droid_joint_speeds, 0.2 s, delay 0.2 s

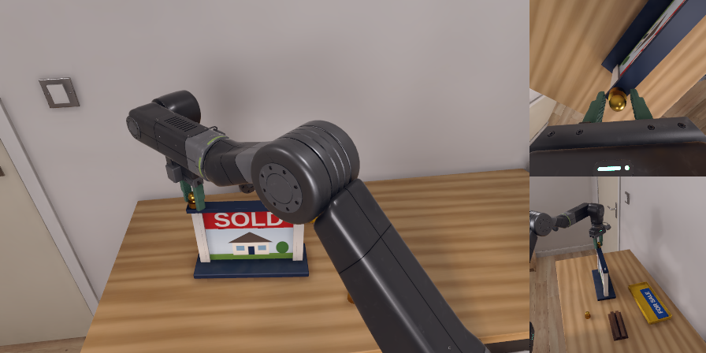R joints -46 56 31 0 93 -86, 585 456 217, 0 0 -100, -74 -67 0, 41. Torso joints 412. Camera -43 293 682, 84 -1 -54, -3 -100 -3

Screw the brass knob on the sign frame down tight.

[0.00, 0.01, -0.03, 0.01, 0.04, -2.03, 0.63, 0.000]
